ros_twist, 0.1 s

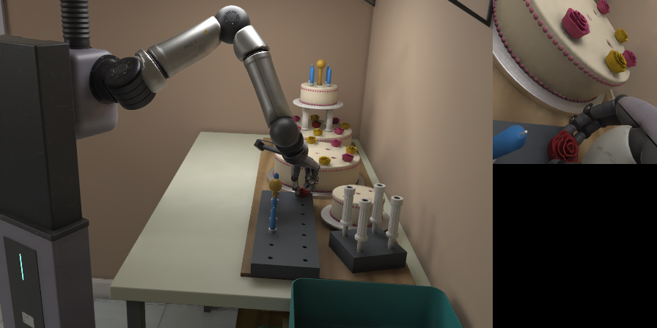R 328 -505 55, 0 0 -100, 97 -24 0, 24, tips 12 21 104, 20 58 105, 5 57 104, -8 34 51. Base. Camera -799 -1044 547, 80 51 -32, 54 -84 3

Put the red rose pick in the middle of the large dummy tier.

twist: {linear: {x: 0.001, y: 0.000, z: 0.072}, angular: {x: 0.00, y: 0.00, z: 0.00}}
gripper: {position: 0.009}
thumb: {thumb_x: -0.006, thumb_y: -0.031, thumb_z: 0.011}
index: {index_x: 0.001, index_y: 0.021, index_z: 0.011}
middle: {middle_x: 0.000, middle_y: 0.017, middle_z: 0.006}
ring: {ring_x: 0.000, ring_y: 0.000, ring_z: -0.012}
cmd_vel: {linear: {x: 0.000, y: 0.000}, angular: {z: 0.00}}
